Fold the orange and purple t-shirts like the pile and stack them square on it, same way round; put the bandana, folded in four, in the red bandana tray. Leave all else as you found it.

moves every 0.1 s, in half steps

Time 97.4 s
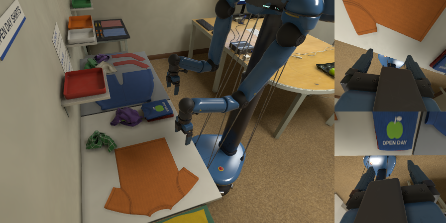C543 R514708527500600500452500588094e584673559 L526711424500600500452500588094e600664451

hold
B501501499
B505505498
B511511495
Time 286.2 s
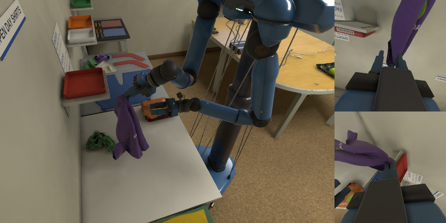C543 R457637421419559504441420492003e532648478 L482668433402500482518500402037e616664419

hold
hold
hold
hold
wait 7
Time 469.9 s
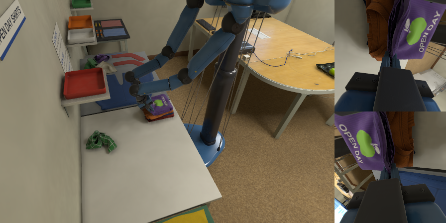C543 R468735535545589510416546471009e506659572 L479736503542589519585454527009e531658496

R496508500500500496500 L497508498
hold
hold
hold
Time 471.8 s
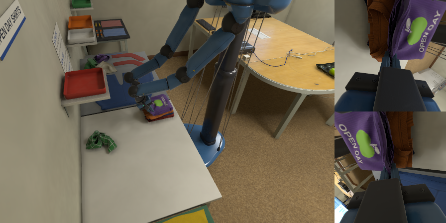C543 R468736535546588510417547471009e503657571 L479736503543588519584453527009e528655496

R495498497 L497498498
R495498497 L495498497
R495500497 L495498497
R494500499 L494500499
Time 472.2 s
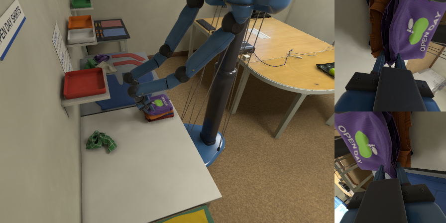C543 R467736535546588510417547471034e502656570 L478736503543588519584453527034e526654495

R490498497 L490500497
R485498494500500504500 L484498496499500502500
R477498492498500508500 L475498491499500506500
R473500491497500510500 L471498491497500510500
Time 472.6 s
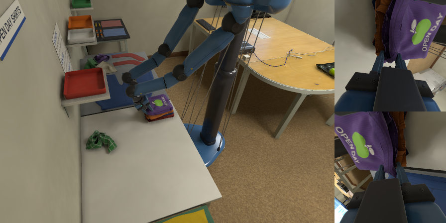C543 R463736534544589510415545471034e500654569 L474736502542589519585455527034e523651495

R469498490497500510500 L469498490496500511500
R467498489496500511500 L469500490495500513500
R467498489494502515500 L467498489494500515500
R466498488495502518500 L466498488493500517500
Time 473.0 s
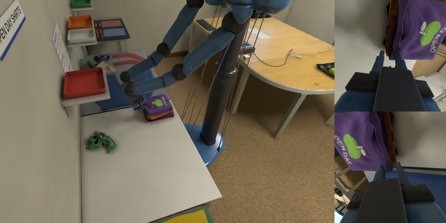C543 R456736531536593507412536470034e498652568 L467736499533593516589464528034e522650495

R466498488494500519500 L467498489495500518500
R467496489494500519500 L466496490494498519500
R473490491493500521500 L471490491493498521500
R475478491493500521500 L477478492493500521500
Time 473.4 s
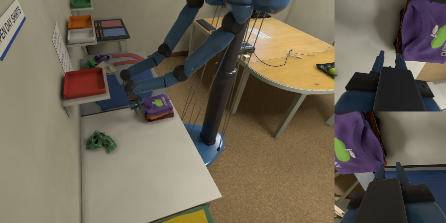C543 R449735529521598502407521469034e501655570 L460734497519598511593479531034e525653495

R483464493494500519500 L482464495494500519500
R489454496493500517500 L488454498495500518500
R494456499495500513500 L494458499495500513500
R496466500498502508500 L497466498496500507500
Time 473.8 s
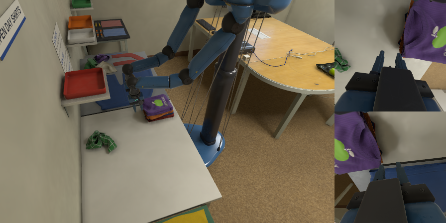C543 R446726528509600497406507468034e507660574 L457726496506600507595492531034e533659496

R498482499 L497482498498500503500
R498496499499500502500 L500496500
L500500500
hold
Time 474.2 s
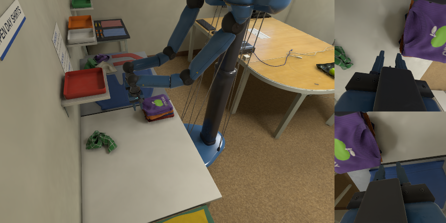C543 R446724528507600497405505468034e508661574 L456724496504600506595494531034e534659496

hold
hold
hold
hold
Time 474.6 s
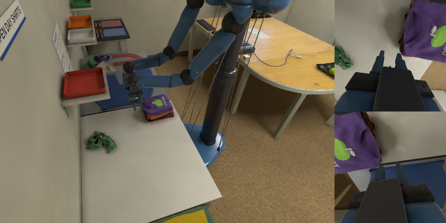C543 R446724528507600497405505468034e508661574 L456723496504600506595494531034e534659496

B500501500
B500507500
B501517499
B501528498
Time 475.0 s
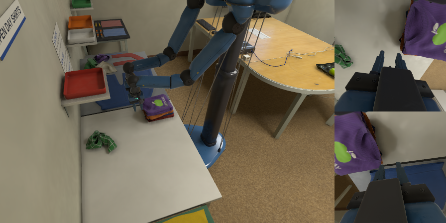C543 R447724525507600496405505469034e509661571 L457723493504600506595494531034e535659493

L502500492502500501500 B502537498
B502546498
B503552498
L502500497 B502556497
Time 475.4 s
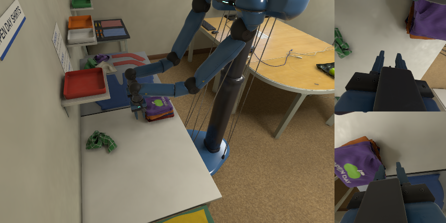C543 R453724504507600497405505469034e515661553 L463723472504600506595494530034e540659475

B503559497
B503560497
B503559497
B502556497
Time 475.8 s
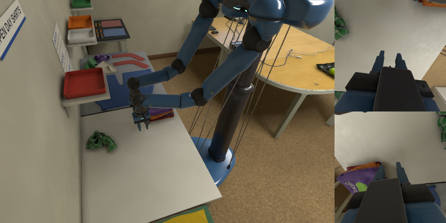C543 R460724480507600497405505470034e522661529 L470723448504600506595494529034e546659450

B502552497
B502545498
B502537498
B501528499
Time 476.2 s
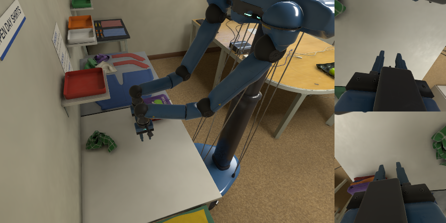C543 R465724462506600497404505471034e528661509 L475723430504600507596494529034e551659431

B501519499
B501509499
B503502500
B509499500
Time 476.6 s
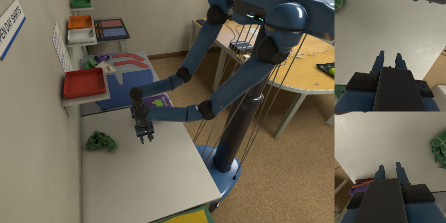C543 R465723459506600497404505471034e529661504 L475723427504600506596494529034e552659426

B517499500
B523500500
R494504494501500498500 B526501501
B526501501
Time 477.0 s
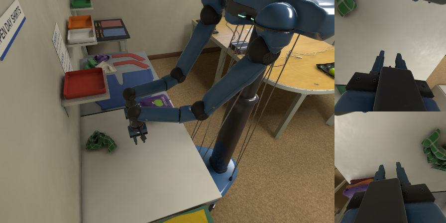C543 R455724457507600497404506471034e520661502 L465724425504600506596494529034e544659423

B523501500
B517500500
B510500500
hold
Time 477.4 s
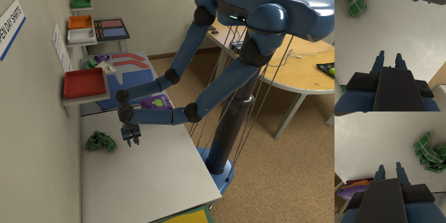C543 R448724454507600497405506471034e512660499 L458724422505600506596494529034e536659421

hold
hold
hold
hold
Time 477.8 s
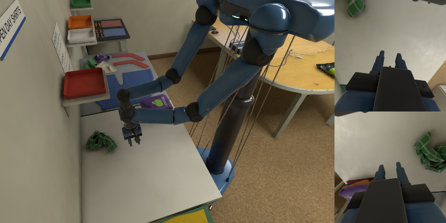C543 R450723454507600497405506471034e513661499 L459723422504600506596494529034e536659421

hold
R499500502
hold
hold
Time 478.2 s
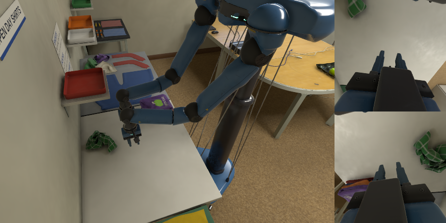C543 R449724455507600497405506471034e512661499 L459724422504600506596494529034e536659421

hold
hold
hold
hold
